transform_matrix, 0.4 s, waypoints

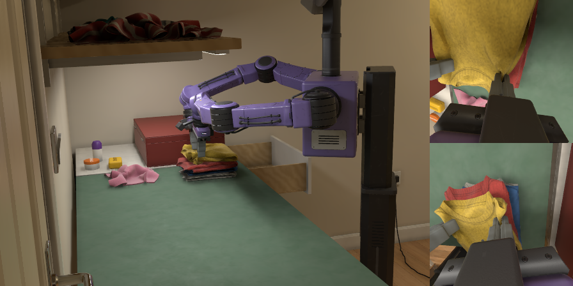R 609 -205 885, -12 21 -97, 47 -85 -25, 5. L 550 -97 886, 11 -22 -97, -47 85 -24, 5. Base. Camera -62 1891 1398, 26 -94 -22, -96 -26 -4
right matrix: 0.875 0.468 -0.121 0.609 0.483 -0.849 0.214 -0.205 -0.002 -0.246 -0.969 0.885; gripper: 0.005
left matrix: -0.875 -0.470 0.114 0.550 -0.483 0.848 -0.216 -0.097 0.005 -0.244 -0.970 0.886; gripper: 0.005
base: 0.000 0.000 0.000

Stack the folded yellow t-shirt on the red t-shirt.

right matrix: 0.877 0.466 -0.117 0.620 0.481 -0.851 0.212 -0.201 0.000 -0.243 -0.970 0.861; gripper: 0.000
left matrix: -0.876 -0.468 0.115 0.559 -0.482 0.850 -0.215 -0.089 0.003 -0.243 -0.970 0.862; gripper: 0.000
